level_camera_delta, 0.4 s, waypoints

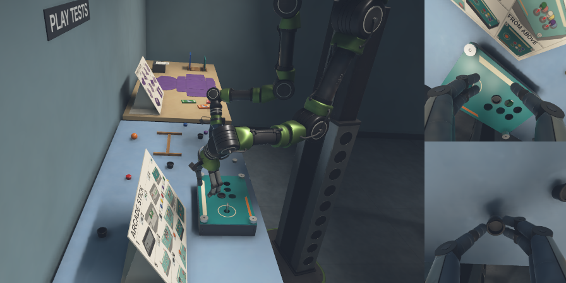R 76 774 1498, 1 100 1, -23 0 97, 26, tips 0 -22 145, 12 21 146, -12 20 147. L 36 677 952, 0 100 0, -63 0 78, 52, tips 0 35 145, 12 -34 147, -12 -34 147. Base. Camera 820, 4 46 89, 100 -8 0

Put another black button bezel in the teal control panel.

R515479395499499501486t500511497i500491498m500490497 L500501501500500500501t500500500i500500500m500500500 B500500500
